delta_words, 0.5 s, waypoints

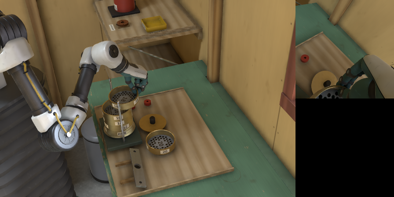R -101 825 1160, -3 100 -1, 90 4 44, 0, tips 14 41 124, 24 50 126, 6 52 124, -10 42 56, -22 42 51. Base. Camera 1820, -4 60 80, 100 7 0

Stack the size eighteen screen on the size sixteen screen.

R left 30 down 13 near 8 tipnear 1 cw 5 tipleft 1t508541475i493478488m498481489r500500501l501499501 B500500500
